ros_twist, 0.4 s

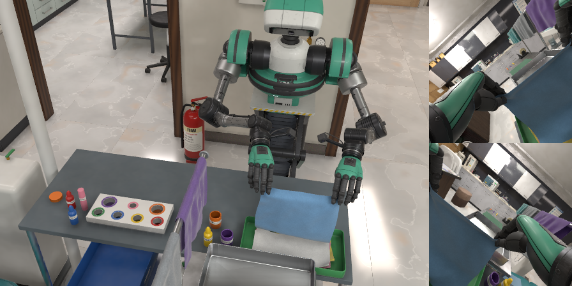R 708 -16 220, 50 9 -86, 85 15 51, 0, tips 15 43 126, 22 52 126, 4 52 127, -13 47 122, -28 49 109. L 707 199 216, 50 -8 -86, -85 16 -51, 0, tips 16 -42 125, 23 -53 127, 5 -48 125, -13 -47 122, -28 -49 109. Base. Camera 1706 11 1115, -79 -15 -59, -19 98 1

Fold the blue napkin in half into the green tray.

right_twist: {linear: {x: 0.061, y: -0.001, z: -0.060}, angular: {x: 0.01, y: -0.06, z: 0.00}}
right_gripper: {position: 0.000}
right_thumb: {thumb_x: 0.000, thumb_y: 0.000, thumb_z: 0.000}
right_index: {index_x: 0.000, index_y: 0.000, index_z: 0.000}
right_middle: {middle_x: 0.000, middle_y: 0.000, middle_z: 0.000}
right_ring: {ring_x: 0.000, ring_y: 0.000, ring_z: 0.000}
right_little: {little_x: 0.000, little_y: 0.000, little_z: 0.000}
left_twist: {linear: {x: 0.060, y: 0.002, z: -0.060}, angular: {x: -0.01, y: -0.07, z: 0.02}}
left_gripper: {position: 0.000}
left_thumb: {thumb_x: 0.000, thumb_y: 0.000, thumb_z: 0.000}
left_index: {index_x: 0.000, index_y: 0.000, index_z: 0.000}
left_middle: {middle_x: 0.000, middle_y: 0.000, middle_z: 0.000}
left_ring: {ring_x: 0.000, ring_y: 0.000, ring_z: 0.000}
left_little: {little_x: 0.000, little_y: 0.000, little_z: 0.000}
cmd_vel: {linear: {x: 0.000, y: 0.000}, angular: {z: 0.000}}
